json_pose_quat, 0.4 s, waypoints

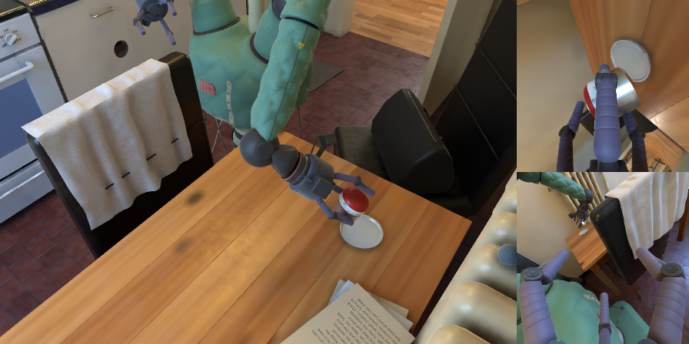R 288 -74 223, 43 86 -26, 90 -43 9, 102. L 410 615 97, -44 69 -57, 31 -48 -82, 72. Camera 978 813 757, -55 -44 -71, -62 78 -1
{"right": {"position": [0.288, -0.074, 0.223], "rotation": [0.296, -0.655, -0.447, -0.532], "gripper": 0.102}, "left": {"position": [0.410, 0.615, 0.097], "rotation": [0.445, -0.849, -0.253, 0.129], "gripper": 0.072}}

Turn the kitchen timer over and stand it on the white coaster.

{"right": {"rotation": [0.296, -0.655, -0.447, -0.533]}, "left": {"position": [0.395, 0.641, 0.076], "rotation": [0.591, -0.770, -0.191, 0.146], "gripper": 0.068}}
